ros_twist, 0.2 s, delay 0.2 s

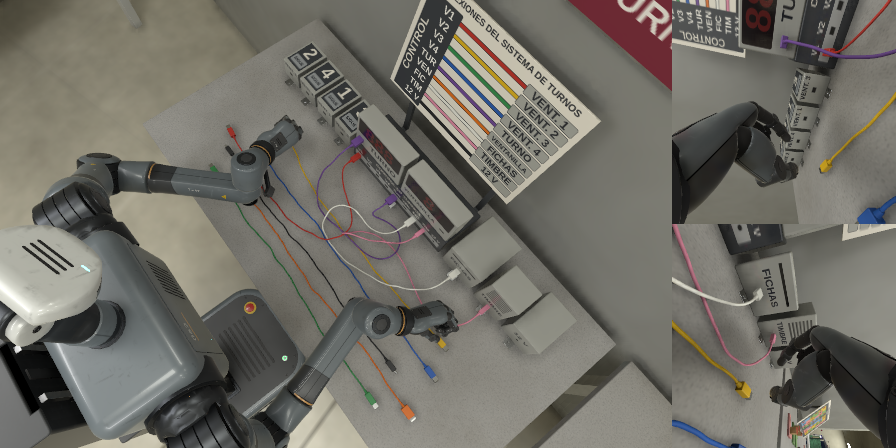R 542 -348 898, 15 -68 -72, 97 -3 23, 19, tips 16 22 123, 26 71 125, 6 44 74, -13 40 67. L 538 312 933, 28 64 -71, -96 15 -25, 19, tips 16 -21 123, 26 -70 125, 6 -44 75, -13 -40 67. Base. Camera 289 -247 1982, 18 24 -95, 80 -60 0

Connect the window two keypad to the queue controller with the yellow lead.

right_twist: {linear: {x: -0.009, y: -0.017, z: -0.061}, angular: {x: -0.01, y: 0.00, z: -0.34}}
right_gripper: {position: 0.018}
right_thumb: {thumb_x: 0.000, thumb_y: 0.000, thumb_z: 0.000}
right_index: {index_x: 0.000, index_y: 0.000, index_z: 0.000}
right_middle: {middle_x: 0.000, middle_y: 0.000, middle_z: 0.000}
right_ring: {ring_x: 0.000, ring_y: 0.000, ring_z: 0.000}
left_twist: {linear: {x: 0.028, y: 0.053, z: -0.116}, angular: {x: 0.03, y: -0.02, z: 0.26}}
left_gripper: {position: 0.019}
left_thumb: {thumb_x: 0.000, thumb_y: 0.000, thumb_z: 0.000}
left_index: {index_x: 0.000, index_y: 0.000, index_z: 0.000}
left_middle: {middle_x: 0.000, middle_y: 0.000, middle_z: 0.000}
left_ring: {ring_x: 0.000, ring_y: 0.000, ring_z: 0.000}
cmd_vel: {linear: {x: 0.000, y: 0.000}, angular: {z: 0.00}}
